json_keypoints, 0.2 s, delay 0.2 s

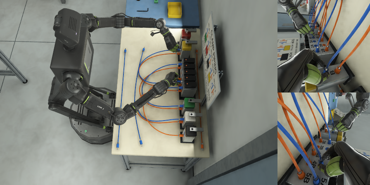R 658 -7 106, 79 9 -61, -10 99 1, 1, tips 18 36 124, 18 59 125, 7 45 63, -11 43 56, -22 42 51. L 659 246 104, 73 -1 -69, 1 100 0, 2, tips 16 -34 124, 17 -57 125, 7 -45 63, -10 -43 56, -22 -42 51. Base. Camera 449 -786 1607, -3 42 -91, 100 4 -1
{"right": {"points": [563.6, -17.9, 178.7, 659.3, -17.7, 105.6, 657.3, 2.7, 105.8], "thumb": [17.5, 36.1, 123.9], "index": [17.5, 58.7, 125.2], "middle": [6.8, 44.6, 62.9], "ring": [-10.5, 43.2, 55.8], "little": [-21.9, 42.0, 50.9]}, "left": {"points": [571.5, 247.6, 186.5, 658.8, 257.2, 104.0, 658.5, 235.6, 104.1], "thumb": [15.8, -34.0, 124.0], "index": [17.4, -56.7, 125.5], "middle": [6.7, -44.6, 62.7], "ring": [-9.8, -43.5, 55.6], "little": [-22.0, -42.2, 51.0]}, "base": [0.0, 0.0, 0.000]}

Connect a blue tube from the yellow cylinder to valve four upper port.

{"right": {"points": [576.2, -19.3, 179.7, 671.9, -19.6, 106.6, 670.0, 0.3, 106.8], "thumb": [22.5, 66.1, 109.9], "index": [22.0, 28.8, 109.2], "middle": [6.7, 44.1, 63.6], "ring": [-10.0, 42.9, 55.8], "little": [-21.3, 41.6, 51.3]}, "left": {"points": [583.5, 249.2, 187.7, 670.9, 258.2, 105.3, 670.7, 238.2, 105.3], "thumb": [19.8, -67.1, 109.0], "index": [22.7, -25.8, 108.4], "middle": [6.6, -44.7, 62.7], "ring": [-10.3, -43.1, 55.5], "little": [-21.7, -42.2, 51.1]}, "base": [-0.1, 0.0, 0.000]}
